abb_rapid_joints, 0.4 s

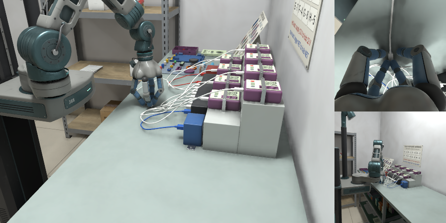R joints 42 -104 29 116 9 36 48, 388 174 824, 10 -8 -99, 98 16 9, 20, tips 0 -28 158, 35 0 159, 0 10 157, -12 0 158. Torso joints 571. Base. Camera 743 -795 1276, -26 86 -44, 96 28 -1
MoveAbsJ [41.8,-103.6,28.8,115.9,9.1,36.1,47.7], vmax, fine, tool0;
g_MoveTo 19.9;
Set_thumb [0.0,-28.5,157.6];
Set_index [35.1,0.0,158.5];
Set_middle [0.0,10.5,157.1];
Set_ring [-12.3,0.0,158.3];
Set_torso [571.2];
Set_base [0.0,0.0,0.0];

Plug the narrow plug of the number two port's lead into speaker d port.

MoveAbsJ [40.5,-104.9,29.2,116.5,11.9,35.0,45.6], vmax, fine, tool0;
g_MoveTo 21.3;
Set_index [30.0,0.0,157.6];
Set_middle [0.0,11.3,157.7];
Set_ring [-11.2,0.0,157.8];
